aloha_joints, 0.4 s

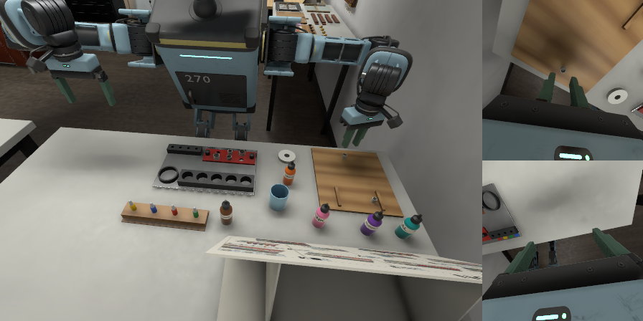R joints 136 66 -81 126 -69 105 -117, 380 -294 190, 0 0 -100, 0 -100 0, 110. L joints 136 97 -100 122 -88 97 -135, 346 482 75, 0 0 -100, 34 -94 0, 28. Torso joints 382. Base. Camera 925 183 543, -70 -5 -71, -10 100 2
[2.368, 1.700, -1.742, 2.137, -1.538, 1.689, -2.349, 0.26, 2.367, 1.152, -1.406, 2.195, -1.210, 1.840, -2.038, 1.00, 0.382, 0.000, 0.000, 0.000]

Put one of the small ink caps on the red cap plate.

[2.390, 1.701, -1.783, 2.139, -1.553, 1.676, -2.350, 0.26, 2.363, 1.153, -1.409, 2.196, -1.213, 1.838, -2.039, 1.00, 0.383, 0.000, 0.000, 0.000]
